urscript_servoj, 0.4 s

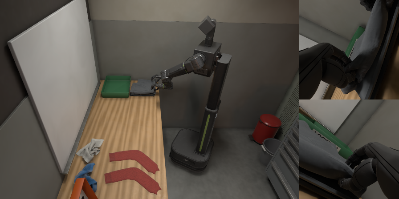R joints 22 15 -35 52 -10 12 38, 607 -109 63, 53 31 -79, 74 30 61, 29, tips 13 19 104, 17 60 105, 4 60 105, -10 60 102, -24 61 92. L joints 57 6 -129 70 -10 -80 114, 526 49 63, 53 30 -79, -85 19 -50, 3, tips 14 -36 100, 18 -51 104, 3 -52 103, -11 -54 103, -23 -56 92. Torso joints 904. Base. Camera -285 1667 1254, 38 -71 -59, -88 -48 2
servoj([0.3757, 0.2542, -0.6193, 0.9067, -0.1826, 0.2141, 0.6680]) # right
rq_move(164) # right
set_thumb([0.013, 0.019, 0.104]) # right
set_index([0.017, 0.060, 0.105]) # right
set_middle([0.004, 0.060, 0.105]) # right
set_ring([-0.010, 0.060, 0.102]) # right
set_little([-0.024, 0.061, 0.092]) # right
servoj([0.9875, 0.1003, -2.2482, 1.2239, -0.1715, -1.4028, 1.9815]) # left
rq_move(245) # left
set_thumb([0.014, -0.036, 0.100]) # left
set_index([0.018, -0.051, 0.104]) # left
set_middle([0.003, -0.052, 0.103]) # left
set_ring([-0.011, -0.054, 0.103]) # left
set_little([-0.023, -0.056, 0.092]) # left
set_torso([0.904])
set_base([0.000, 0.000, 0.0000])

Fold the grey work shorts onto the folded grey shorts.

rq_move(165) # right
set_little([-0.023, 0.062, 0.092]) # right
rq_move(229) # left
set_thumb([0.013, -0.028, 0.103]) # left
set_index([0.017, -0.050, 0.105]) # left
set_middle([0.003, -0.050, 0.104]) # left
set_ring([-0.011, -0.046, 0.103]) # left
set_little([-0.023, -0.048, 0.092]) # left
set_base([0.000, 0.000, -0.0001])
